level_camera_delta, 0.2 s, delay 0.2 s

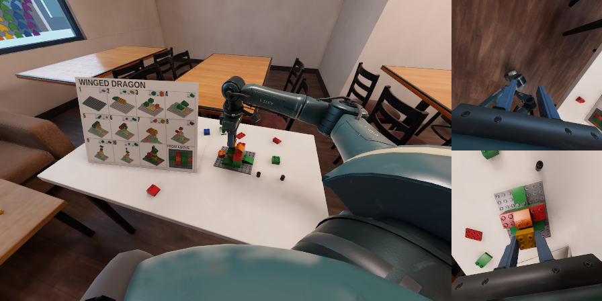R 25 401 477, 0 100 0, -30 0 -95, 30. L -431 259 -10, 0 100 0, 10 0 100, 40. Base. Head -30 44. Camera 505, 0 69 72, 100 0 0

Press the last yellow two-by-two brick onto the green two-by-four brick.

R502517500500500500470 L500500500 B500500500 E500500
